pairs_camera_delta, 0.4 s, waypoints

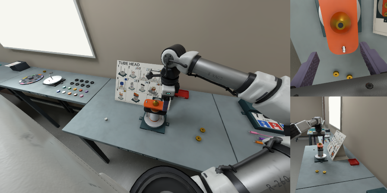R 98 30 476, 1 74 67, 17 -67 73, 72. Base. Camera 543, 0 -74 -68

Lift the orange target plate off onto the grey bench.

position x=-40 y=+4 z=+30 rotation rx=+0.2 ry=+3.3 rz=+3.1
